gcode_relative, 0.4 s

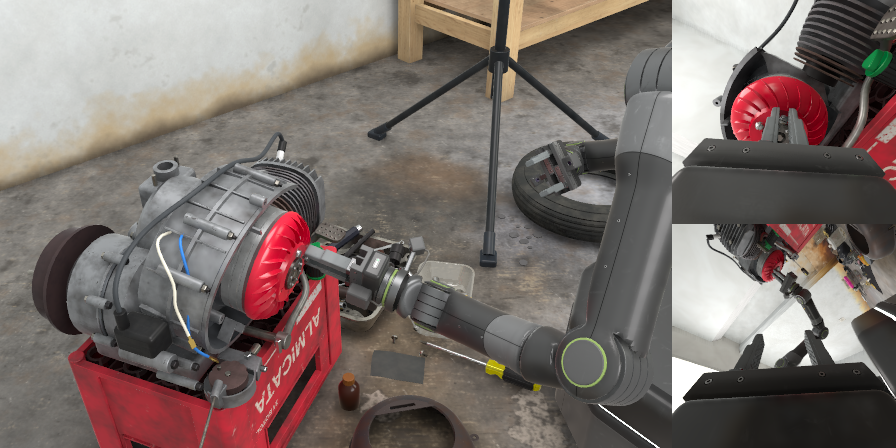R 456 -36 315, -21 95 23, -67 3 -74, 58. L 436 550 410, 85 48 20, 31 -18 -93, 12. Camera -333 1043 1117, 67 -47 -58, -60 -80 -4

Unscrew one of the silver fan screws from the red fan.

T1 G91 G1 X0.0 Y0.2 Z0.0
T2 G91 G1 X-1.1 Y1.3 Z2.7 A-19.2 B-11.6 C-2.4 S27.3
